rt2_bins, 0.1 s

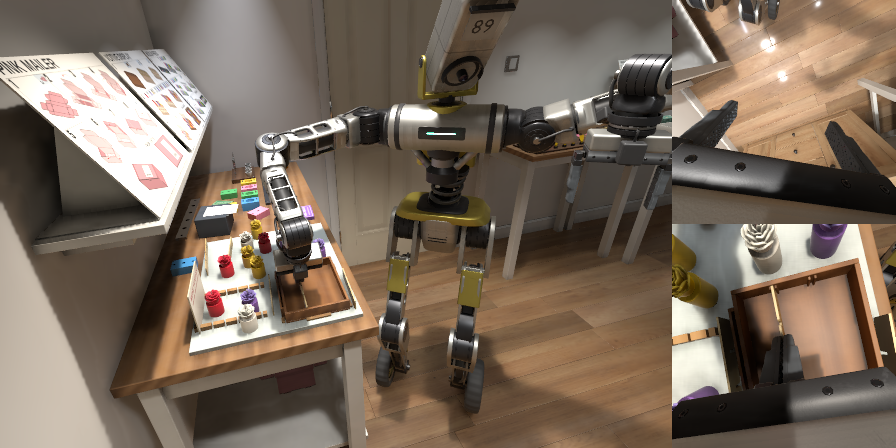R 412 -299 48, -37 -28 -88, -59 81 0, 2. L 330 331 303, 0 0 -100, 0 100 0, 110. Base. Camera 1065 116 597, -81 -37 -46, -38 92 -7

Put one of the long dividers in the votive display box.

0 128 128 128 128 129 128 209 128 128 128 128 128 128 0 128 128 128
